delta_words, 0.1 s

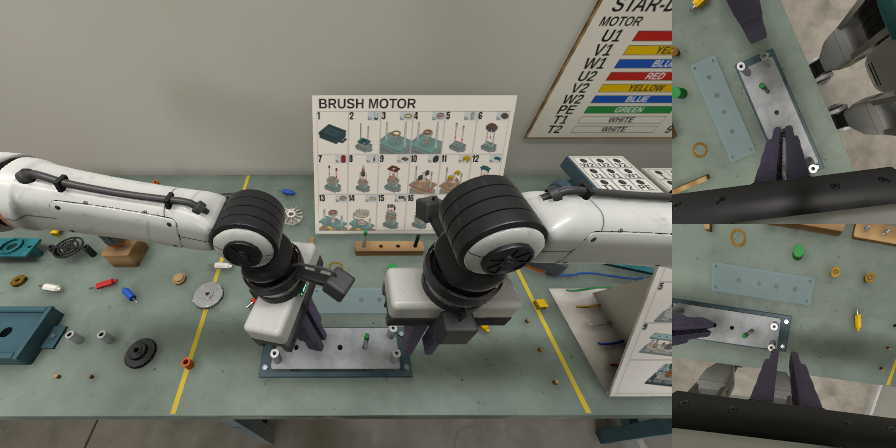R 119 427 151, 0 100 0, 100 0 0, 18. L -32 469 173, 21 98 -6, -26 0 -97, 6. Base. Head 0 48. Camera 528, 0 74 67, 100 0 0

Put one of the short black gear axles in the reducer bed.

R right 0 L right 0 open 12 B500500500
